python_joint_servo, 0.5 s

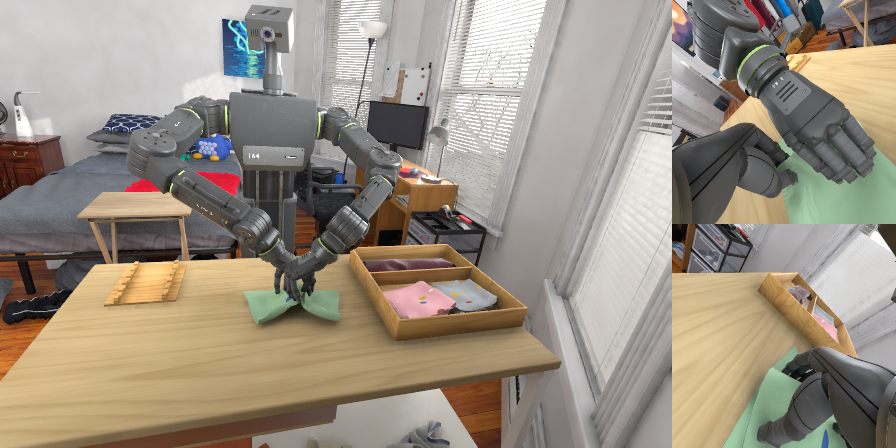R joints 79 22 -111 84 106 -30 -40, 495 20 18, 4 1 -100, 4 100 1, 62, tips 12 2 104, 18 77 105, 3 76 105, -11 77 102, -23 77 91. L joints 73 19 -91 59 114 -59 -69, 569 23 54, 1 1 -100, 11 99 1, 0, tips 14 -33 104, 18 -45 106, 4 -44 106, -11 -39 102, -23 -40 92. Torso joints 732. Base. Camera 1226 -97 499, -89 26 -37, 25 96 8
right.servo_j([1.381, 0.392, -1.936, 1.459, 1.845, -0.531, -0.705])
right.gripper.move(0.062)
right.move_thumb(0.012, 0.002, 0.104)
right.move_index(0.018, 0.077, 0.105)
right.move_middle(0.003, 0.076, 0.105)
right.move_ring(-0.011, 0.077, 0.102)
right.move_little(-0.023, 0.077, 0.091)
left.servo_j([1.281, 0.326, -1.586, 1.025, 1.991, -1.021, -1.205])
left.gripper.move(0.000)
left.move_thumb(0.014, -0.033, 0.104)
left.move_index(0.018, -0.045, 0.106)
left.move_middle(0.004, -0.044, 0.106)
left.move_ring(-0.011, -0.039, 0.102)
left.move_little(-0.023, -0.040, 0.092)
torso.move(0.732)
base.move(0.000, 0.000, 0.000)

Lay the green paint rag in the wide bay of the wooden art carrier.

right.servo_j([1.368, 0.388, -1.934, 1.446, 1.846, -0.528, -0.716])
right.move_thumb(0.013, 0.002, 0.104)
right.move_index(0.017, 0.077, 0.105)
right.move_middle(0.003, 0.077, 0.105)
left.servo_j([1.281, 0.326, -1.587, 1.024, 1.991, -1.022, -1.206])
left.move_thumb(0.019, -0.070, 0.080)
left.move_index(0.015, -0.020, 0.093)
left.move_middle(0.004, -0.032, 0.099)
